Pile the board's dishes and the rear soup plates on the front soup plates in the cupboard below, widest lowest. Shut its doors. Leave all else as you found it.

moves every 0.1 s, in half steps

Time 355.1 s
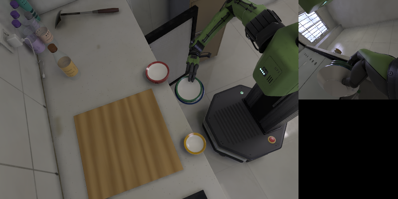C564 R524746388475546415488411456027t515519624i524561625m507561624r490543555e588710476

Rm499491496
hold
hold
Rm499490495
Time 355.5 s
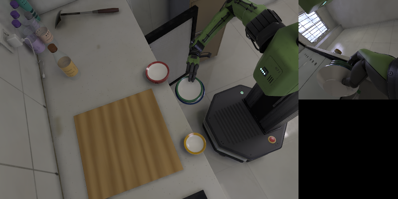C564 R525746388475546415488411456027t515519624i524561625m506561625r490543555e587710476

hold
hold
R497500501500502500500
R479502500500508500500
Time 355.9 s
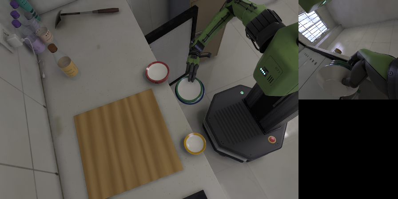C564 R524746388474547415487412455027t516519624i524561625m506561625r490543555e587710476

R457504503499514502500
R433508505497524501500
R416512505497530501500
R409512506497534501500
